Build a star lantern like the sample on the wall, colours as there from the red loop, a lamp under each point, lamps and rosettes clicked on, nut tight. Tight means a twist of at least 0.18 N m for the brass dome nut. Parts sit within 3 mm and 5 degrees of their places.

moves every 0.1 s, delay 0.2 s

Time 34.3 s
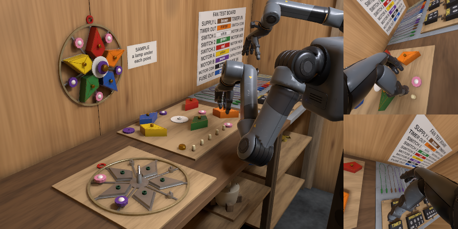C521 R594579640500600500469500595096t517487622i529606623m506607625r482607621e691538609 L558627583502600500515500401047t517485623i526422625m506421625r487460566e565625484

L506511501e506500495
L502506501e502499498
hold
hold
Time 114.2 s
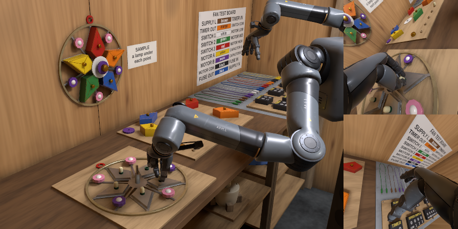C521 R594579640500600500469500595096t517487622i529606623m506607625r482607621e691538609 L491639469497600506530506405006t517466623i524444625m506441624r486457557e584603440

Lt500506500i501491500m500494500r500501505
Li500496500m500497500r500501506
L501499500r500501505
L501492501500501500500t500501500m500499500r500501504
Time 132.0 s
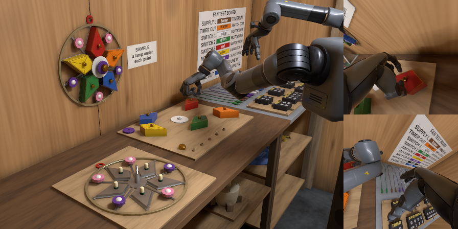C521 R593579640500600500469500595096t517487622i529606623m506607625r482607621e691538609 L522634645500600500598500520012t517474607i526434609m506456575r487460566e565593562

L500511499
L501513499
L501511500t501497500i500503500
L500508500t500495500i499505500
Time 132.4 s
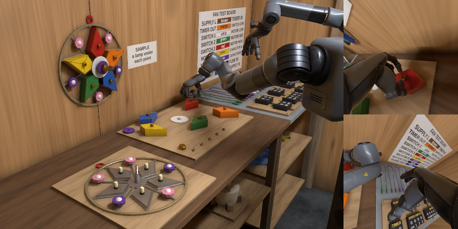C521 R594579640500600500469500595096t517487622i529606623m506607625r482607621e691538609 L522637645500600500598500520012t517474607i526434609m506456575r487460566e565594561

L500504500
Lt500497500i500505500
Li499505500
Lt500499500i499505500
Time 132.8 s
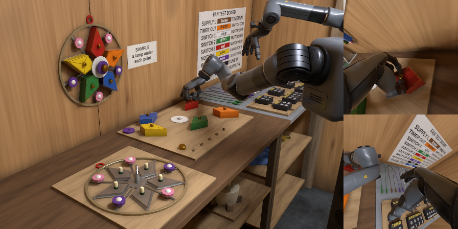C521 R594579640500600500469500595096t517487622i529606623m506607625r482607621e691538609 L522640645500600500598500520006t517470608i525438609m506456575r487460566e566595561

Lt500498500i499505500
Lt500500499i500501499m500500499
Lt501498498i500503497m500500498r500500498
Lt501495497i500504496m500500497r500500497
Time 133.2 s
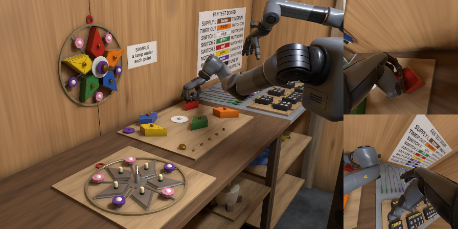C521 R594579640500600500469500595096t517487622i529606623m506607625r482607621e691538609 L523640645500600500598500520002t517469608i525443610m506456575r487460566e566595561

Lm500500497
Lt501494498i500505498m500500497r500500497
Lm500500497r500500497
L500497500m500500497
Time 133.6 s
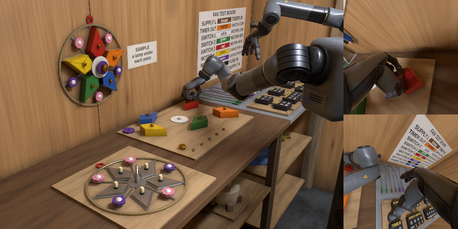C521 R594579640500600500469500595096t517487622i529606623m506607625r482607621e691538609 L523640645500600500598500520002t517468606i525443608m506456572r487460564e566595561

L500488500i499506498m500500497r500500497
L499476498
L497465491499503500500m500500497r500499497
L493460482499507500500e477505482
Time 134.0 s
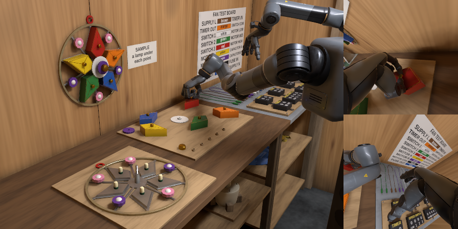C521 R593579640500600500469500595096t517487622i529606623m506607625r482607621e691538609 L523637645500600500598500520002t517468607i525444609m506456568r487460560e565594561

L488466469500510500500
L484477457500512500500m500499498r500499499
L481487451500514500500
L480495450499514500500
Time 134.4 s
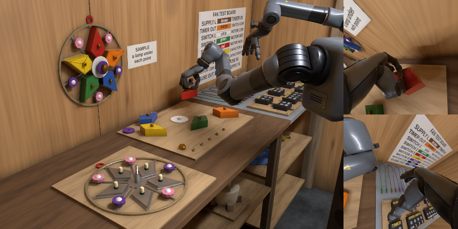C521 R594579640500600500469500595096t517487622i529606623m506607625r482607621e691538609 L520623638500600500599500511001t517468607i525444609m506456566r487459558e557597554

L481499449499514500500
L481500449499514500500
L481500450500514500500e486508443
L480500449500514500500
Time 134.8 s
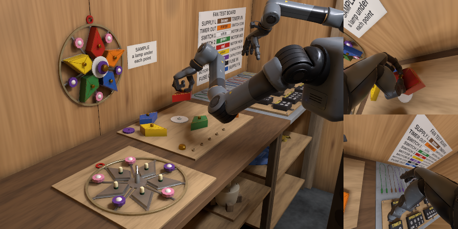C521 R593579640500600500469500595096t517487622i529606623m506607625r482607621e691538609 L510619614499600500599501487002t517468607i525444609m506455564r487458557e546607532

L481500450500514500500
L482500450499514500500
L482500450499513501500
L481500450500513501500
